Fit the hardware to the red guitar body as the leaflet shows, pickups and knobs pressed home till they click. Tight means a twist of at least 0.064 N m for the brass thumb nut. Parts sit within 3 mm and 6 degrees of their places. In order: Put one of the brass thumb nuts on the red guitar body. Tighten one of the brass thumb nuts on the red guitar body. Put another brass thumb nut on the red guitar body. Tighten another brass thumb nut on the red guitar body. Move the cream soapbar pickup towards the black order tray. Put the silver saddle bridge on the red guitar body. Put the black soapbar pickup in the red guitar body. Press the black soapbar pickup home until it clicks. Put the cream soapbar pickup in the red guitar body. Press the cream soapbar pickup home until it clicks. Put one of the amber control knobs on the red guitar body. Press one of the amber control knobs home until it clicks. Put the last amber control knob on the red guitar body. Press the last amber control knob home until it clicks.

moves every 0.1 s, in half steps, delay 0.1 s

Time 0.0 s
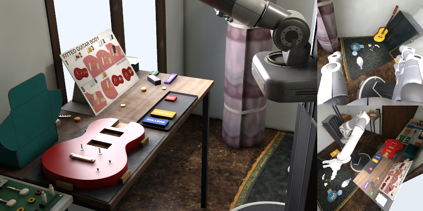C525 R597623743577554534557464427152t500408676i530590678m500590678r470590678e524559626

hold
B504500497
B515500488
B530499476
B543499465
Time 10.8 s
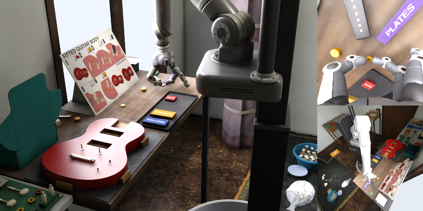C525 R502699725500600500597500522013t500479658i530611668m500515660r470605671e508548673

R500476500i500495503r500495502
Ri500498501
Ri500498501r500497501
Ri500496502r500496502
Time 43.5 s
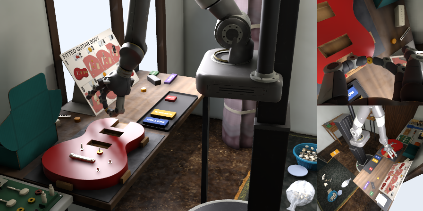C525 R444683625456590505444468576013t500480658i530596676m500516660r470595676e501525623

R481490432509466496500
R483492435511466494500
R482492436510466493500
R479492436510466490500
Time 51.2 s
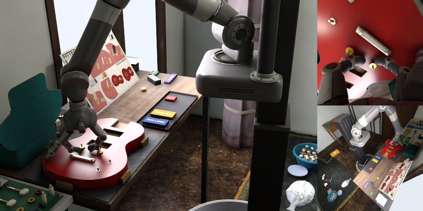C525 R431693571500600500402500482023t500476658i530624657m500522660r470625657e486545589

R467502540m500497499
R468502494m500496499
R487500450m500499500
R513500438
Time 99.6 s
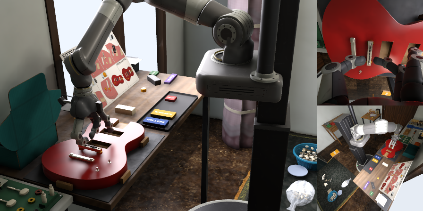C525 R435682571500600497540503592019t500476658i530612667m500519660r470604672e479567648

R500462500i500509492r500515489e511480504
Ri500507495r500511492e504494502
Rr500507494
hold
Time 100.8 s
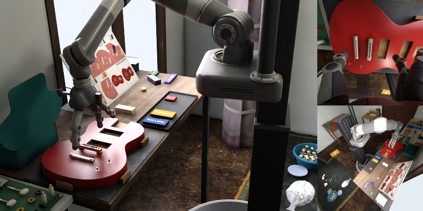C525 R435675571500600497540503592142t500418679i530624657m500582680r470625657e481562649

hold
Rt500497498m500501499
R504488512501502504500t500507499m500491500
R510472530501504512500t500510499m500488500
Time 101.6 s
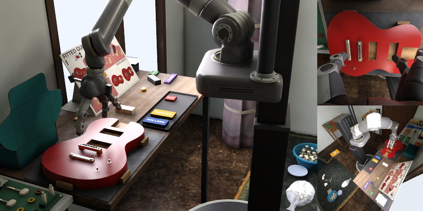C525 R439670586484599498544509589128t500423676i530624657m500574678r470625657e492552657

R535504596501512524500t500506500m500488500e577462552
R534506597501510522500t500507500m500489500e573472550
R530506600503510518500t500508500m500489500e569482548
R530506600505512514500t500508500m500488500e568490547
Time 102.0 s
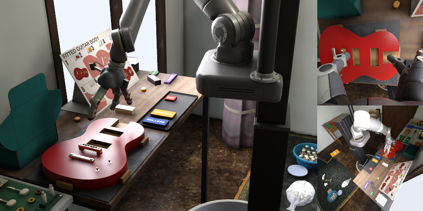C525 R446671607466594501549517586106t500430676i530624657m500560678r470625657e509544670

R529506598506512511500t500508500m500488500e569494541
R529506598506510508500t500509500m500488500e569494538
R529506598505510504500t500509500m500488500e565494533
R529506598507512502500t500510500m500488500e563494527
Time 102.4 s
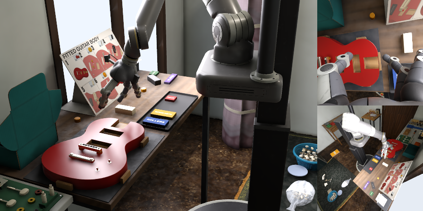C525 R453672629460591507554518582083t500439676i530624657m500545678r470625657e525542680

R529506598508512501500t500510500m500495500e561494521
R530506600507512500500t500509500m500495500e559492515
R531506597506514498500t500511500m500496500e554492512
R531506597508514497500t500511500e549494508
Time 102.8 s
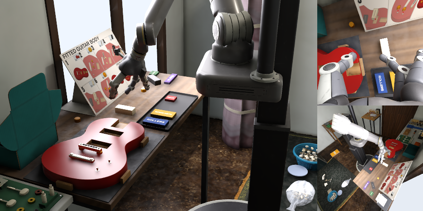C525 R460673652460590515561515578064t500449676i530624657m500537678r470625657e539541685

R529506598508512497500t500512500e546494505
R529504598506512498500t500502499m500496499r500499501e545494503
R531506597506512498500t500504499i500497502m500492498r500496504e542494503
R531506597506512498500i500500499m500499499r500500499e537496502
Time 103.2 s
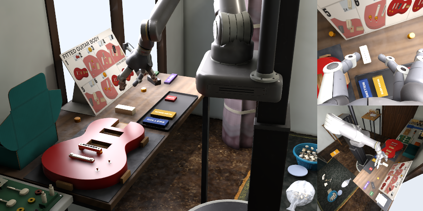C525 R466675673464590522569510572050t500459676i530624657m500533678r470624657e550539687

R531506597505512496500t500506499i500499501m500496499r500499501e533496500
R532504599504512495500t500504500i500503498m500505501r500502498e527496500
R531504597501512494500m500504501e523496498
R531506597500512493500r500501499e516498498
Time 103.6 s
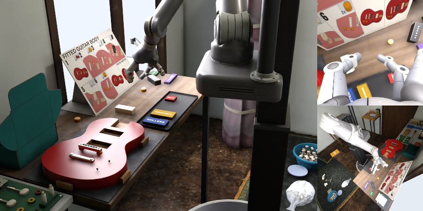C525 R473676695468591528575506566045t500463675i530625657m500531677r470624658e558538687

R530506600497512492500e510500500
R529504598494510492500e508504504
R529506598493510490500e512514513
R530508600492510489500e518530524
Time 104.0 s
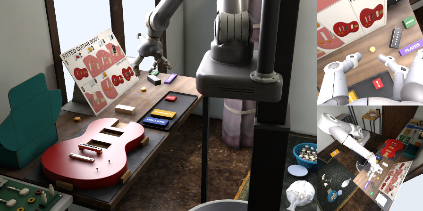C525 R480677717476593527581504559047t500464676i530625657m500534678r470625657e561539687

R529510598492510489500e524544532
R527510592489510488500e521552534
R523518578490508490500e510552533
R513526558494506492500e499548528
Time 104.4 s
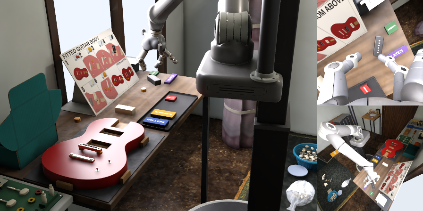C525 R487680738486597520585501552047t500464676i530625657m500534678r470625657e566548694

R507530535496504495500e493538520
R501528514e490524513
R500522503e490514507
R500514500
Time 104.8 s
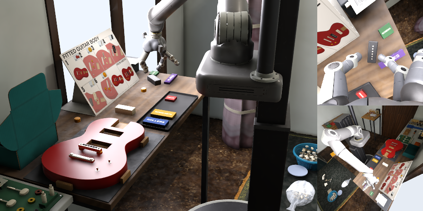C525 R488686745489598518586501551047t500464676i530625657m500534678r470625657e566557699

R500508500
hold
hold
R500500500
R508508504499504498500
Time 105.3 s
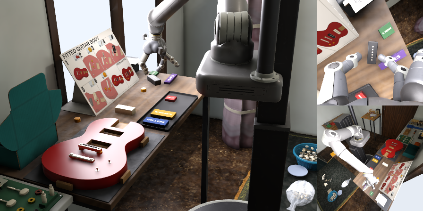C525 R488688745489598518586500551047t500464676i530625657m500534678r470625657e565558699

R513516508499506498500
R509518506
R502518503
R500522503
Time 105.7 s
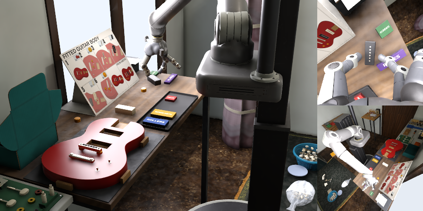C525 R490691746490598518588500548047t500464676i530625657m500534678r470625657e565559700

R497526502
R498524501
R501518502
R501512502
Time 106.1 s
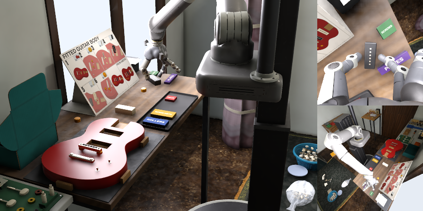C525 R490696747490598518588500548047t500464676i530625657m500534678r470625657e563563702

R498508501
hold
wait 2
Rt500505500m500495500
hold
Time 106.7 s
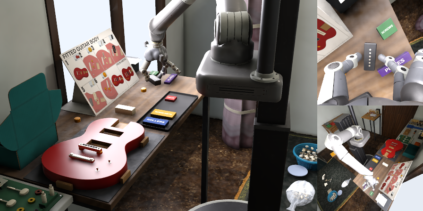C525 R490698747490598518588500548047t500464676i530625657m500534678r470625657e562564702

hold
Rt500505500m500495500
hold
Rt500504500m500496500
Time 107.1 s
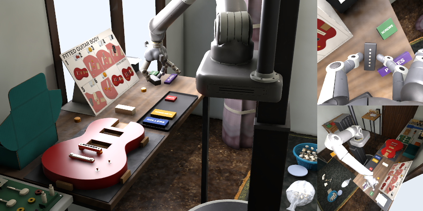C525 R490698747490598518588500548036t500469676i530625657m500528678r470625657e562564702

Rt500499500m500499500
Rt500506498i500498501m500491497r500498502
Rt500512496i500495505m500481493r500493506
Rt500518494i500493506m500474490r500493506
R500500500i500492506m500476491r500492506
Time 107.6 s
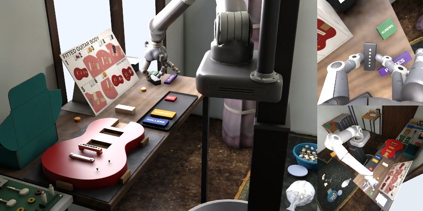C525 R490698747490598518588500548030t500472675i530622660m500525677r470621660e562564702

Ri500492506m500476491r500492506
Ri500492506r500492506
Ri500492505r500492505
R502496499i500492505r500492505
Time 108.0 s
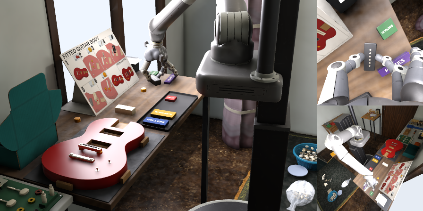C525 R490698747490598518588500548029t500472675i530612667m500524677r470612667e562564702

R500488497i500492505r500492505
R500478497i500492505r500492505
R500468497i500492504r500493504
R503462498
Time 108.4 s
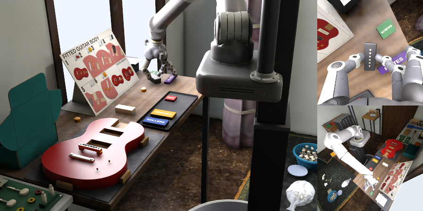C525 R490695746490598518588500548029t500472675i530602673m500525677r470602673e563562701

R505460496
R502468496i500496501r500498501
R499484498
hold
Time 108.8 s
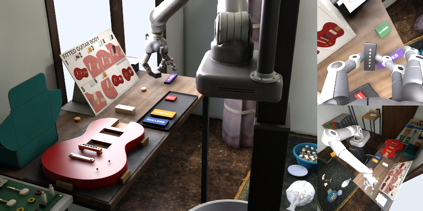C525 R490687746490598518588500548029t500472675i530596676m500525677r470598675e565557699

hold
hold
R496480481504498502500e507480490
R491464459506496505500
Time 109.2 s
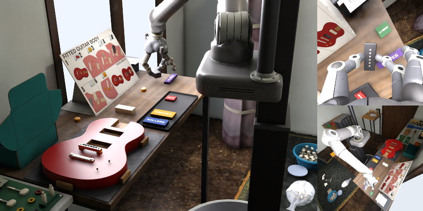C525 R490687745490598518587500548029t500472675i530594676m500525677r470598675e565557699

R485464434509494508500
R476476415513490510500
R471488404513488510500e471442462
R471492399511488512500e473456468
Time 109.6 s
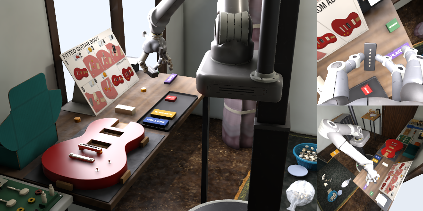C525 R486681730482595526584501554029t500472675i530594676m500525677r470598675e564545692

R471494399508488511500e480472477
R470494400507488510500e490488490
R468496401503490508500e492500499
R469496403502490506500e488506504
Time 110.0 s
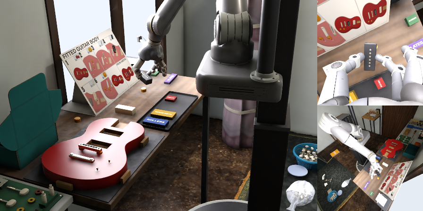C525 R479679708473591530579504561029t500472675i530594676m500525677r470598675e559538687

R468496401501488504500e484508505
R468496401499488506500
R469496403496488505500
R469496403495488504500e464506502
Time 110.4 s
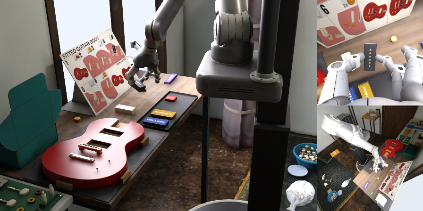C525 R472678686466590528573506568029t500472675i530594676m500525677r470598675e555540688

R468496401494486502500e461508502
R470496400494486502500e456508498
R469496403494488502500e451508495
R469496403493488500500e448508491
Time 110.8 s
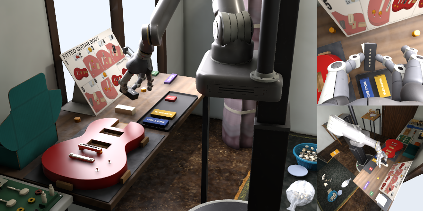C525 R465678664463590521566510574029t500472675i530594676m500525677r470598675e546541687

R469496403493486500500e445510487
R471496402493486500500e441508482
R470496400493488498500e434508479
R470496400495488496500e430508473
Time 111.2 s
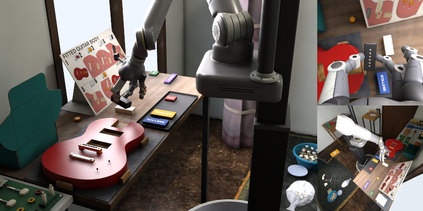C525 R458677642461591513559514580029t500472675i530594676m500525677r470598675e533543685

R471496402496488495500e428506464
R471494402496488495500e428506454
R471494399498488494500e426502445
R470496400501490492500e423504441
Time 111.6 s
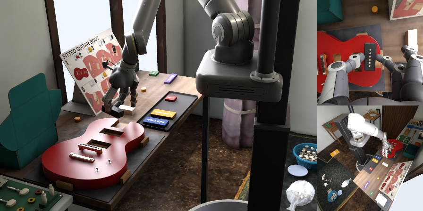C525 R451676620464593507552514584029t500472675i530594676m500525677r470598675e517544677

R470496400503490488500e423508435
R471498402504490485500e427514433
R472500403502490483500e431520432
R474504409502490483500e435526434
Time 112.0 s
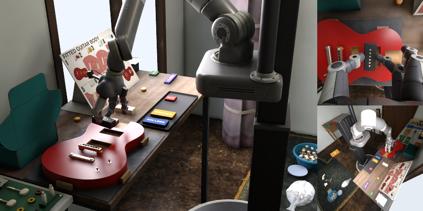C525 R445676598473596507546506588029t500472675i530594676m500525677r470598675e500546662

R479512428505492486500e443532445
R486522448503494490500
R494526475
R498526494
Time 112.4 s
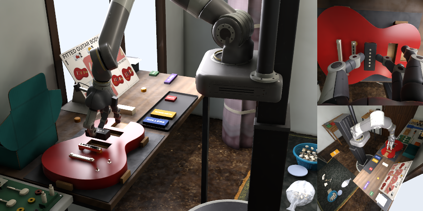C525 R441680583482598509542500591029t500472675i530594676m500525677r470598676e487552650

R501520502
R501512502
R500504500
hold
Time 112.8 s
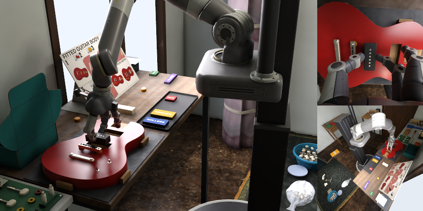C525 R441684583482598508542500591029t500472675i530594676m500525677r470598675e485555649

hold
R501504502
R503510500
R502512499502500499500
R502512499
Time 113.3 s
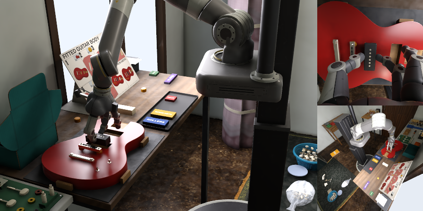C525 R441685583481598508542500591029t500472675i530594676m500525677r470598675e484556649

R500514500e494514502
R501514502e494516505
hold
R500502500
